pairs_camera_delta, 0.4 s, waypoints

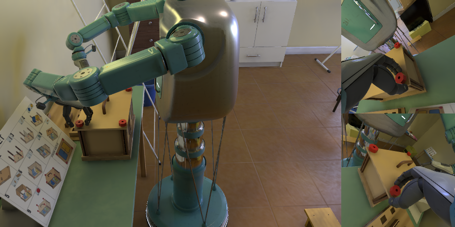R -368 -118 1344, 1 82 57, 50 49 -71, 39, tips 15 20 124, 24 75 125, 7 74 125. L -355 36 1123, 1 82 57, -94 20 -29, 40, tips 15 -19 124, 24 -74 126, 6 -74 125. Base. Camera 1597, -1 -82 -57

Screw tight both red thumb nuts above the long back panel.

R: position x=+0 y=+0 z=+0 rotation rx=-0.2 ry=-36.1 rz=-24.7 grip=-2 thumb thumb_x=+1 thumb_y=+2 thumb_z=+0 index index_x=+0 index_y=+0 index_z=+0 middle middle_x=+0 middle_y=-1 middle_z=+0 | L: position x=+0 y=+0 z=-1 rotation rx=-0.5 ry=-35.6 rz=-24.7 grip=-5 thumb thumb_x=+0 thumb_y=-4 thumb_z=+0 index index_x=+0 index_y=+2 index_z=+0 middle middle_x=+0 middle_y=+2 middle_z=+0
